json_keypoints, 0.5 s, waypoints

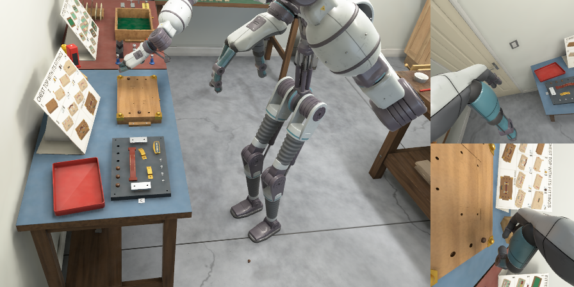R 591 -564 909, 11 -70 -70, 96 26 -10, 11, tips 24 36 134, 26 80 135, 9 54 92. L 646 427 1415, 0 0 -100, -100 0 0, 119, tips 21 14 152, 30 -130 154, 6 -130 154. Base. Camera 1181 1109 1906, -45 -63 -64, -86 51 10
{"right": {"points": [577.5, -479.8, 993.3, 576.3, -568.1, 910.6, 606.3, -560.0, 907.4], "thumb": [24.0, 35.6, 133.5], "index": [26.0, 80.4, 135.3], "middle": [8.6, 54.2, 92.5]}, "left": {"points": [646.1, 427.5, 1535.2, 576.2, 427.4, 1415.4, 715.2, 427.2, 1415.1], "thumb": [21.4, 13.5, 151.9], "index": [29.9, -129.6, 153.6], "middle": [5.8, -130.1, 154.5]}, "base": [0.0, 0.0, 0.000]}

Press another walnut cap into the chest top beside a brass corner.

{"right": {"points": [581.9, -501.8, 996.8, 580.6, -567.1, 895.5, 601.8, -561.6, 894.1], "thumb": [24.1, 41.1, 133.6], "index": [27.1, 70.6, 135.4], "middle": [8.6, 54.2, 92.6]}, "left": {"points": [646.1, 427.7, 1535.3, 576.2, 427.6, 1415.5, 715.2, 427.5, 1415.1]}, "base": [0.0, 0.1, 0.000]}
